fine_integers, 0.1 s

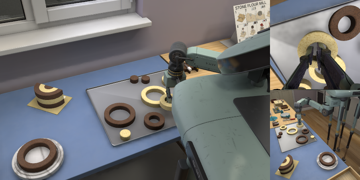R 602 34 83, 0 0 -100, 0 100 0, 9. Base. Camera -283 361 872, 77 -14 -62, -16 -99 2
60219,3430,8296,7,31382,-16,922,0,0,0

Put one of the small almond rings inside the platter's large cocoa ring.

58445,8425,8496,-6,31380,-17,1000,-13,-2,0
